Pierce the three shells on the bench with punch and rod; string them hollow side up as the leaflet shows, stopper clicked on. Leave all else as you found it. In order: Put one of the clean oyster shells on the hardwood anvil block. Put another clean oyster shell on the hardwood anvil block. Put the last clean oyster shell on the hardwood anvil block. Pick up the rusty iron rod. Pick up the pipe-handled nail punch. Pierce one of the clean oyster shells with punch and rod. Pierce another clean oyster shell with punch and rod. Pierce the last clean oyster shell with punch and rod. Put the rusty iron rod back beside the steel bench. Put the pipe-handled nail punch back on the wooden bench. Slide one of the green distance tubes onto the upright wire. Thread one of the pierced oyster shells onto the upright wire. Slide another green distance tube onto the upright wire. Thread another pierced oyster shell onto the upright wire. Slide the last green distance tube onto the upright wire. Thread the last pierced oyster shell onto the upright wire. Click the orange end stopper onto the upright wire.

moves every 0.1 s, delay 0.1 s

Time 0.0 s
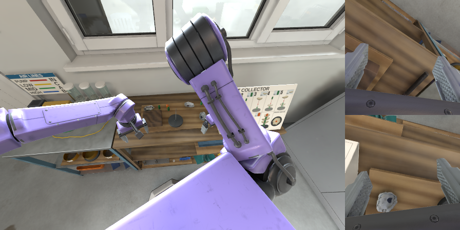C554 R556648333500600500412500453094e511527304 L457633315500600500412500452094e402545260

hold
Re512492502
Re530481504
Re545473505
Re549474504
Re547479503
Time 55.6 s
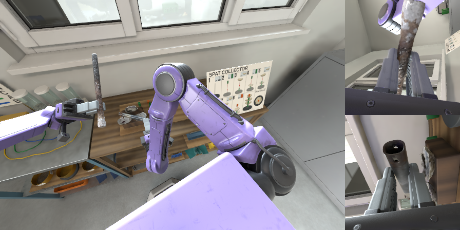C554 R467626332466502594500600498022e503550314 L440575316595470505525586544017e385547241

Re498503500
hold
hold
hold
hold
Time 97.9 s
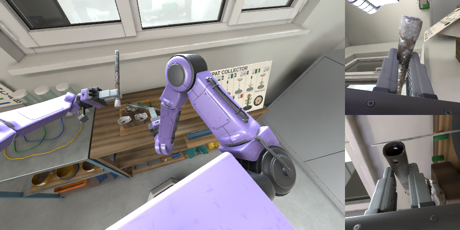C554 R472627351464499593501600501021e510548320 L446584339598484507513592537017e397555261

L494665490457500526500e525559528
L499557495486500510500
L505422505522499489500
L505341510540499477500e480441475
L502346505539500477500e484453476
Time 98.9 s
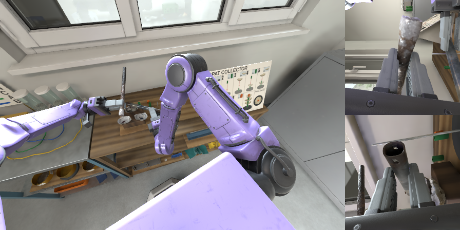C554 R472627351464500593501600501021e511547319 L446617337600504508496600507017e402569267

L505421506522499489500e490468488
L506340510540499476500e480441475
L503337505542500474500e483452474
L500390499529500483500
L498446498515500491500
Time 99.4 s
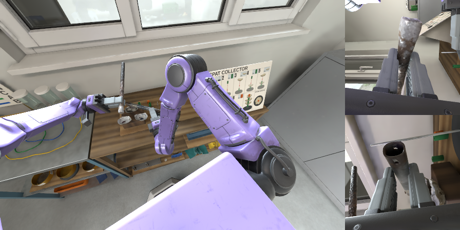C554 R472627351464500593501600501021e510548319 L447583339598483507514592537017e397554260

hold
hold
L501496499501500499500
hold
L501497499502500500500
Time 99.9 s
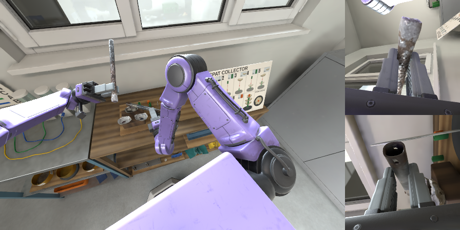C554 R472627351464500593501600501021e510548319 L446576338597478505518589543017e397554259

hold
hold
R500486499 L497500497496498495500
R501472499500500501500 L493501495490496490500
R504461499501502503500e518469495 L489502493485495487500
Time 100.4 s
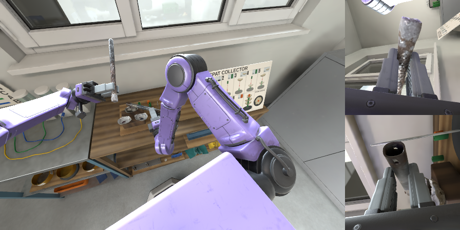C554 R472625350464500593501600501021e512544318 L446576338597475507520589540017e395554257

R508459499501505506500e521472496 L488501492485495487500
R513464500501510511500 L489502493485496488500
R517469500501513514500 L489502494485495488500
R520474500501515516500 L489503494485496487500
R521476500501515517500 L487503494485495487500e489499485
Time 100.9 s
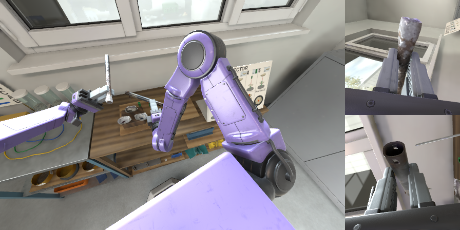C554 R477609350476496597488599502021e519534316 L440578336589461524536592518017e388555250

R521478500500515517500 L488504494486495487500e490499485
R520480501500515517500 L488503495486495488500e491497485
R520483503500516516500e496485482 L488504497486496488500
R519485505501516516500e491484476 L486504499485496488500
R518487507501516516500e492486478 L486505501485495487500
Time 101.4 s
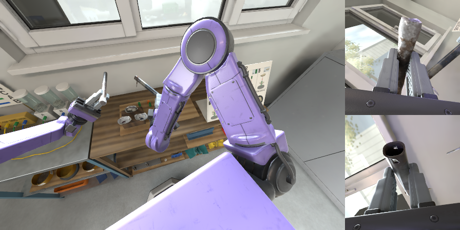C554 R486600351501493600464593507021e518527310 L434580334577453543553585498017e384555244

R518489508501515517500 L485504502485494487500
R518492509500515517500 L485504503485495488500
R518494511500515516500 L485505505485495488500
R517495512500515516500 L484505507485495488500
R516496512501515516500e506498502 L484506508485495488500
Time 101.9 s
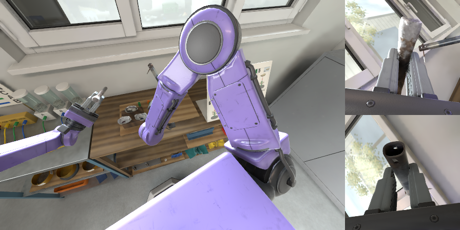C554 R495596356527496596445581519021e519523306 L427583336563453562569570482017e381555238

R515497512501515516500e507499504 L483505510485495488500
R516498512500515516500e508499506 L483505511485495487500
R516499513500515516500e508499506 L482505513485494487500
R515499514501515516500e508500506 L481506514485494488500
R514501515501515516500 L481507515485495488500
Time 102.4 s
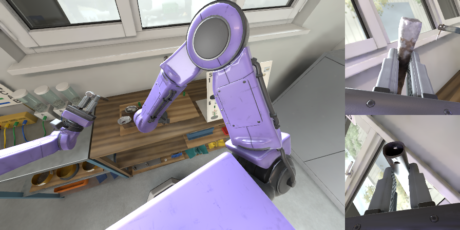C554 R502595362549506587432565534021e522523308 L419587342548460578584548473017e380554235

R513501515500515516500 L481507516485495488500
R514502515500515516500 L481506517485494487500e503491500
R514503515500515516500 L481506517485494488500
R513504516501515516500e505501504 L481507517485495488500
R512505517501515516500e503501503 L481507517485495488500
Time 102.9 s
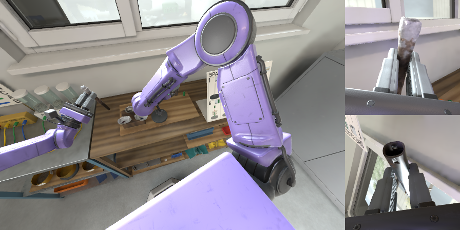C554 R508596369566521572428547551021e527524312 L410590349535475590593523471017e381550236

R511505517501514516500 L480508516484494487500
R511507517500514516500 L481507515485494488500
R511508519500514516500 L488503510490496492500
R511510520500515516500
R510511521501515516500
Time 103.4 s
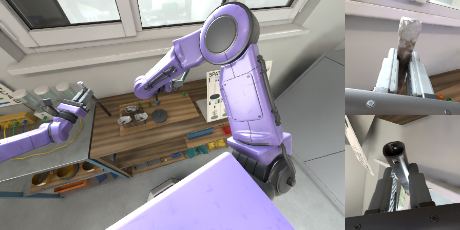C554 R513600377573539556433529568021e530526316 L402594356525491596597501475017e383548237

R509513522501515516500e510515517
R507515524501515515500e510518518 L500498499500500500500
R507518526500515516500
R506520528500514516500
R506522530500514516500
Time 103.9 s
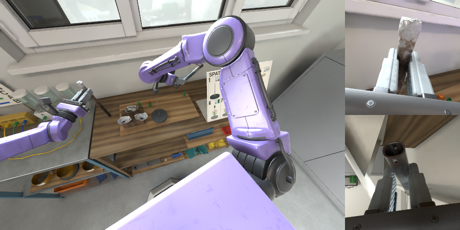C554 R517607388573558537447513584021e534534324 L402594356524492597597500475017e383547237

R505524531501514515500
R504526532501515516500
R503526533501515516500
R502525532501514515500
R502516521501509510500
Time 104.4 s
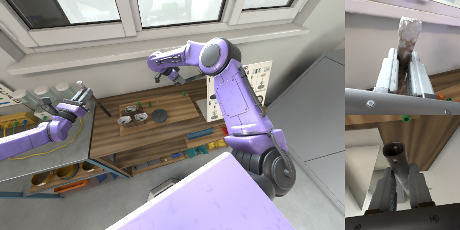C554 R519619403563575520467502594021e534549331 L402594356524492597597500475017e383547237

R501507510
hold
hold
L501498499500500499500
hold
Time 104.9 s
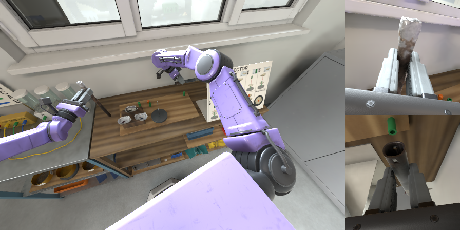C554 R519622407559579518472499596021e533552333 L402594356525492597597500475017e383547237

hold
L500505499501500500506
R500498499500500499500 L500513499
R500499499 L500519499
L500520499500500500500
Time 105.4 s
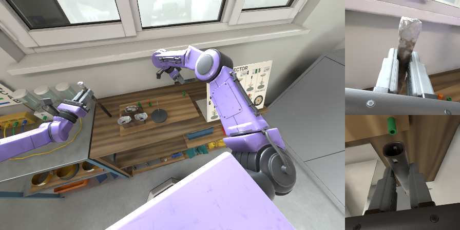C554 R519622407559579518472499596021e533553333 L402597356524492597597500475017e382550238

L500519499
L500520498
L500527498
L498532500
L498534500e502511510
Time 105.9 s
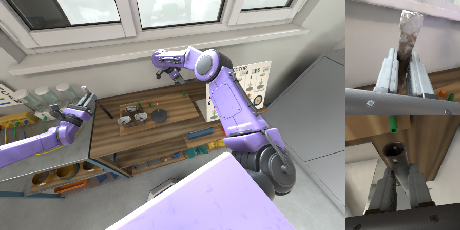C554 R519622408559579518472499596021e532553334 L401602357524488596597501476017e381555241

Re505502501 L499530500
L500523499
L499519499
L499513500496500500500
L499510499
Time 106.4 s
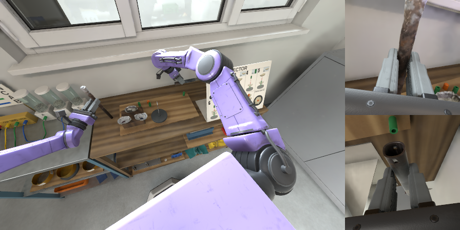C554 R519622407559579518472499596021e534554334 L401610357524489596597500476017e381559244

hold
L499507499498500500490
hold
L499508499
L499509499
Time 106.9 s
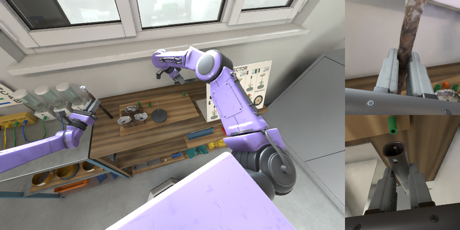C554 R519622407559579518472499596021e534554334 L401611357524490596597500475017e382559243

L499510499
hold
hold
R512508507 L498500501493499500500
R524516512 L496491501489498500500
R534522516 L494490501483496500500
